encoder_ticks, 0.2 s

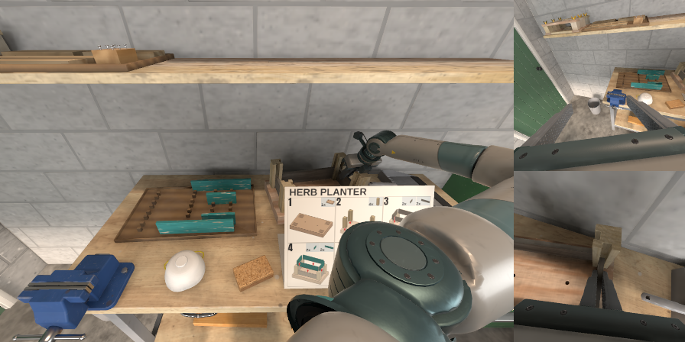R joints 86 121 -98 101 -102 51 23, 277 -844 973, 38 -30 -88, -62 -79 0, 11. L joints 115 85 -35 140 119 -91 -136, 331 327 1397, 76 -34 -55, -42 -91 -2, 128. Torso joints 747. Base. Head -49 35. Camera 109 -67 1489, 54 -61 -57, -75 -66 0
3023,3421,929,3197,892,2624,2315,11,3354,3011,1651,3639,3407,1007,496,128,747,0,0,2048,1494,2446

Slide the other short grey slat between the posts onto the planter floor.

3023,3420,927,3197,892,2623,2315,0,3355,3010,1651,3638,3407,1007,496,128,747,0,0,2048,1496,2446
